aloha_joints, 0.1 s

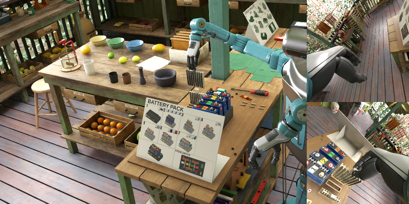R joints 105 64 -62 75 105 -95 -32, 509 -401 1175, -2 -3 -100, 64 77 -4, 5, tips 14 37 124, 20 56 126, 5 57 125. L joints 6 106 29 106 99 -76 24, 449 431 1195, 0 0 -100, -100 -1 0, 43, tips 15 -18 125, 21 -76 126, 5 -76 126. Torso joints 289. Base. Camera 826 1328 2036, -4 -86 -51, -99 12 -12
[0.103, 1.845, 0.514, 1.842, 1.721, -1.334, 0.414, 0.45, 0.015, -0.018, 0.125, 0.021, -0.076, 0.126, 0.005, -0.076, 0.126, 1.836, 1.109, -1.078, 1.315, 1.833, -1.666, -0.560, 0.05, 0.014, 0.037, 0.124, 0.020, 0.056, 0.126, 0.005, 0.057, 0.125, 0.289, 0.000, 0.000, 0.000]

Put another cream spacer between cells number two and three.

[0.102, 1.845, 0.514, 1.841, 1.722, -1.334, 0.413, 0.45, 0.015, -0.018, 0.125, 0.021, -0.076, 0.126, 0.005, -0.076, 0.126, 1.914, 1.035, -1.069, 1.399, 1.816, -1.751, -0.379, 0.00, 0.017, 0.057, 0.117, 0.020, 0.042, 0.120, 0.005, 0.050, 0.123, 0.289, 0.000, 0.000, 0.000]
